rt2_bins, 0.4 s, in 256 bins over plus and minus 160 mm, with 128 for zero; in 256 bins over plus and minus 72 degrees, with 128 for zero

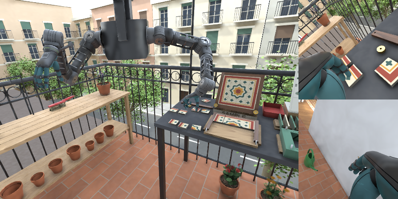R 557 -243 375, 0 0 -100, 100 0 0, 96, tips 15 -12 123, 21 106 124, 4 106 125, -13 107 122. L 202 468 66, 0 -1 -100, 65 76 0, 62, tips 15 -8 125, 24 -85 125, 6 -85 125, -10 -40 66. Base. Camera 1209 273 533, -93 -10 -36, -8 99 -6

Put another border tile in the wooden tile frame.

0 128 128 128 128 128 128 0 128 128 128 128 128 128 128 128 128 128 128 128 97 85 128 128 127 63 91 128 128 128 128 128 128 128 128 128 128 128 128 128 128 128
